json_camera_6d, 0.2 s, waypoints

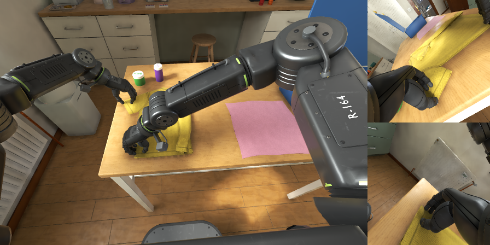R -145 93 497, 0 62 79, -100 6 -5, 19, tips 13 24 104, 18 55 105, 3 56 105, -11 54 103, -23 56 92. L -237 -89 639, 0 62 78, -99 13 -10, 23, tips 12 -21 105, 18 -57 106, 3 -58 105, -10 -57 102, -23 -59 92. Base. Camera 461, 0 -62 -79
{"right": {"position": [-0.145, 0.093, 0.497], "rotation": [0.083, 0.785, -0.614, -0.997, 0.065, -0.051], "gripper": 0.019, "thumb": [0.013, 0.024, 0.104], "index": [0.018, 0.055, 0.105], "middle": [0.003, 0.056, 0.105], "ring": [-0.011, 0.054, 0.103], "little": [-0.023, 0.056, 0.092]}, "left": {"position": [-0.237, -0.089, 0.639], "rotation": [0.162, 0.774, -0.612, -0.987, 0.128, -0.100], "gripper": 0.023, "thumb": [0.012, -0.021, 0.105], "index": [0.018, -0.057, 0.106], "middle": [0.003, -0.058, 0.105], "ring": [-0.010, -0.057, 0.102], "little": [-0.023, -0.059, 0.092]}, "base": [0.000, 0.000, 0.000]}

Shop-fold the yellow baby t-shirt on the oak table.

{"right": {"position": [-0.141, 0.093, 0.499], "rotation": [0.082, 0.784, -0.616, -0.997, 0.065, -0.050], "gripper": 0.000, "thumb": [0.015, 0.040, 0.099], "index": [0.017, 0.046, 0.102], "middle": [0.003, 0.051, 0.103], "ring": [-0.011, 0.050, 0.103], "little": [-0.023, 0.053, 0.092]}, "left": {"position": [-0.234, -0.087, 0.642], "rotation": [0.162, 0.773, -0.614, -0.987, 0.128, -0.099], "gripper": 0.002, "thumb": [0.014, -0.039, 0.099], "index": [0.018, -0.048, 0.103], "middle": [0.003, -0.053, 0.103], "ring": [-0.010, -0.053, 0.102], "little": [-0.023, -0.053, 0.092]}, "base": [0.000, 0.000, 0.000]}
